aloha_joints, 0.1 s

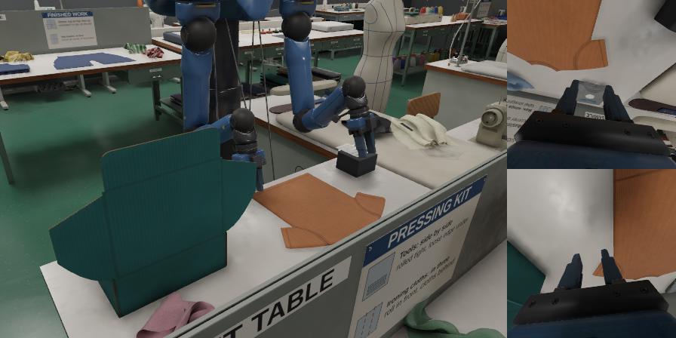R joints -1 -13 136 -1 -105 1, 389 -214 98, 30 0 -95, 0 100 0, 37. L joints -9 12 124 -7 -113 13, 521 167 182, 39 4 -92, -12 99 -1, 46. Torso joints 667. Base. Camera 1221 -876 724, -70 55 -46, 61 79 3
[-0.162, 0.208, 2.165, -0.116, -1.978, 0.220, 0.49, -0.012, -0.225, 2.371, -0.009, -1.841, 0.013, 0.39, 0.667, 0.000, 0.000, 0.000]

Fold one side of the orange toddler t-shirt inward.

[-0.264, 0.240, 2.088, -0.126, -1.974, 0.295, 0.46, -0.069, -0.249, 2.376, -0.018, -1.865, 0.067, 0.36, 0.667, 0.000, 0.000, 0.000]
